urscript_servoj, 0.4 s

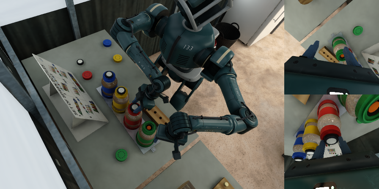R joints 111 -6 -103 83 92 -93 124, 458 55 193, 33 -28 -90, 63 78 -1, 43. L joints 99 47 -82 85 95 -106 -110, 508 276 241, 0 0 -100, 52 -86 0, 76. Torso joints 353. Base. Camera 809 298 996, -45 -28 -85, -68 72 12
servoj([1.9378, -0.1000, -1.8039, 1.4451, 1.6038, -1.6195, 2.1677]) # right
rq_move(155) # right
servoj([1.7317, 0.8214, -1.4238, 1.4832, 1.6620, -1.8468, -1.9165]) # left
rq_move(79) # left
set_torso([0.353])
set_base([0.000, 0.000, 0.0000])

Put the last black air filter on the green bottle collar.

servoj([1.9434, -0.0988, -1.7980, 1.4430, 1.6079, -1.6256, 2.1634]) # right
rq_move(130) # right
set_base([0.000, 0.000, 0.0001])
